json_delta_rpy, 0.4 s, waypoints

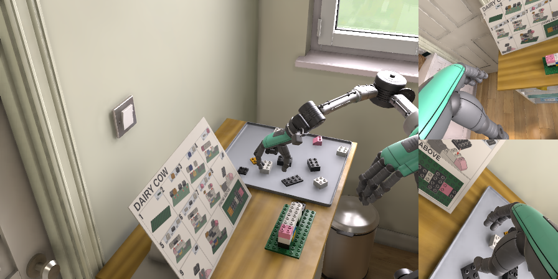R 507 -364 77, 0 0 -100, 92 -39 0, 57, tips 15 11 124, 24 83 126, 7 82 125, -10 41 65, -22 40 59. L 349 95 347, 0 0 -100, -100 0 0, 96, tips 15 12 123, 21 -106 124, 4 -106 125, -13 -107 122, -28 -104 102. Base. Camera 691 751 909, 1 -84 -54, -100 2 -5

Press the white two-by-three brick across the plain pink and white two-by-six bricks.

{"right": {"position": {"x": 9.1, "y": -75.9, "z": -18.7}, "rotation": {"roll": -0.3, "pitch": -0.2, "yaw": 0.6}, "thumb": {"thumb_x": 0.1, "thumb_y": -0.3, "thumb_z": 0.0}, "index": {"index_x": -0.1, "index_y": -0.1, "index_z": 0.1}, "middle": {"middle_x": 0.0, "middle_y": -0.1, "middle_z": 0.0}, "ring": {"ring_x": 0.0, "ring_y": -1.0, "ring_z": 0.7}, "little": {"little_x": 0.6, "little_y": -0.5, "little_z": 0.5}}, "left": {"position": {"x": 0.3, "y": 0.1, "z": -0.4}}}
